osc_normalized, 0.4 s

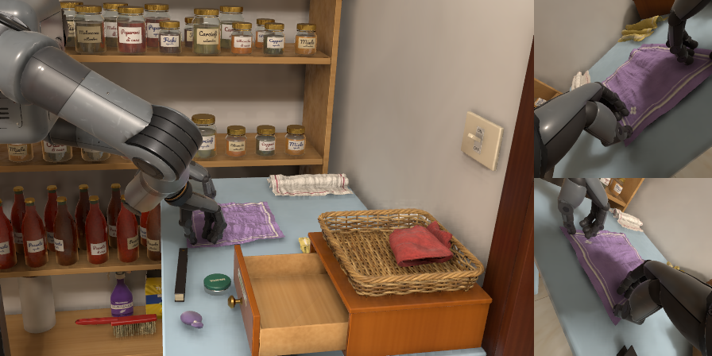R 406 54 17, 4 2 -100, 87 49 4, 20, tips 17 30 123, 25 65 125, 6 68 124, -14 65 121. L 404 239 16, 3 -1 -100, -99 11 -3, 19, tips 17 -31 123, 25 -66 124, 6 -67 124, -14 -64 121. Base. Camera 342 -1144 630, 17 92 -36, 99 -16 4

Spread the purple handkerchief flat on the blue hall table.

[0.000, 0.000, 0.000, 0.000, 0.000, 0.000, 0.76, -0.001, 0.009, 0.000, -0.002, -0.005, 0.000, 0.000, -0.006, 0.003, 0.001, -0.013, 0.000, 0.000, 0.000, 0.000, 0.000, 0.000, 0.000, 1.00, 0.011, -0.056, -0.018, -0.004, 0.039, -0.013, 0.000, 0.029, -0.014, 0.002, 0.006, 0.000, 0.000, 0.000, 0.000]
